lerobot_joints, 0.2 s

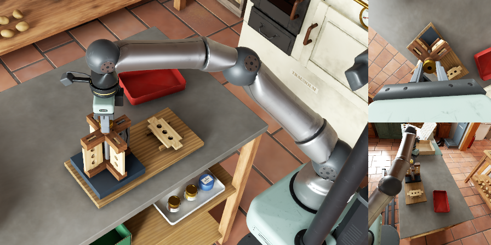R joints -24 52 72 51 -50 101 -161, 435 483 217, 0 0 -100, 81 -59 0, 32. Torso joints 373. Base. Camera -283 911 1183, 47 -46 -75, -62 -78 9
{"j1.pos": -24.1, "j2.pos": 52.2, "j3.pos": 72.1, "j4.pos": 51.2, "j5.pos": -50.3, "j6.pos": 101.2, "j7.pos": -161.0, "grip.pos": 29, "t1.pos": 372.6, "forward.pos": 0.0, "left.pos": 0.0, "turn_left.pos": 0.0}

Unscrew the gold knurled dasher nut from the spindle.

{"j1.pos": -24.1, "j2.pos": 52.2, "j3.pos": 72.1, "j4.pos": 51.2, "j5.pos": -50.3, "j6.pos": 101.2, "j7.pos": -161.0, "grip.pos": 38, "t1.pos": 372.5, "forward.pos": 0.0, "left.pos": 0.0, "turn_left.pos": 0.0}
